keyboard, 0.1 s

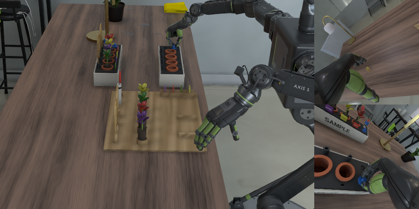R 113 921 2278, -1 100 0, -94 -1 34, 5, tips 14 35 125, 24 57 126, 6 53 124, -10 42 60, -22 40 54. L 193 749 1143, -1 100 0, 96 1 28, 96, tips 15 12 123, 21 -106 124, 4 -106 125, -13 -107 122, -28 -104 102. Base. Camera 1008, 1 49 87, 100 -3 0

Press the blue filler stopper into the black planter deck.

R> a1 r1 w1 thumb 0 -4 0 index 0 2 0 middle 0 3 0 ring 0 0 -1
